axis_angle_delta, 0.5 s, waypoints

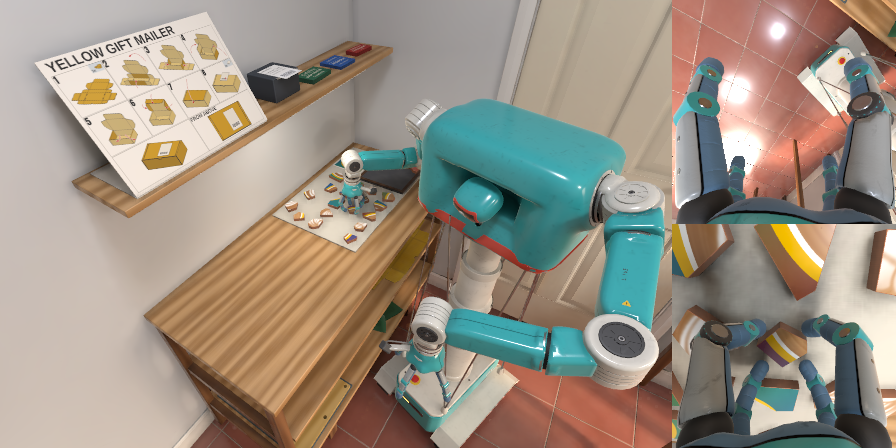R 90 -526 847, 0 0 -100, 93 -36 0, 49, tips 0 -31 123, 31 0 123, 0 31 123, -31 0 123. L 462 139 952, 0 0 -100, 0 -100 0, 126, tips 0 73 123, 73 0 123, 0 -73 123, -73 0 123. Base. Camera 851 364 1797, -45 -60 -66, -77 63 -5

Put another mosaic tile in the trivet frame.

right position: 0.0 0.0 -0.4; gripper: 3.0; thumb: 0.0 1.0 0.0; index: -0.9 0.0 0.0; middle: 0.0 -1.0 0.0; ring: 0.9 0.0 0.0
left position: 0.0 0.0 0.0
base: 0.0 0.0 0.0
